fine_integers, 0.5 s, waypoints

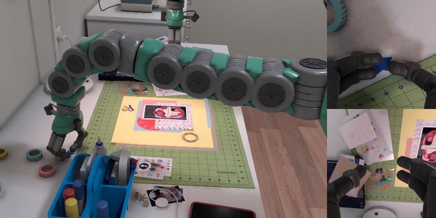R 639 -349 925, 1 -4 -100, -18 98 -4, 45, tips 0 -31 146, 12 30 146, -12 31 147. L 880 93 750, 10 -1 -99, -46 -88 -4, 11, tips 0 18 129, 12 -7 130, -12 -14 130. Camera 529 900 1377, 9 -87 -49, -99 -13 4
63930,-34929,92479,-2798,31213,-590,4493,0,-3147,14574,1152,3043,14635,-1151,3069,14660,88038,9306,74976,-30310,7504,-1619,1093,0,1765,12906,1152,-704,13025,-1151,-1373,13017

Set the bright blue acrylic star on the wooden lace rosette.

63986,-34894,92444,-2874,31233,-627,4529,0,-3160,14538,1151,3094,14630,-1152,3045,14682,87859,9256,75636,-30274,7475,-1781,0,0,1386,12806,1152,-705,13021,-1151,-1172,12921
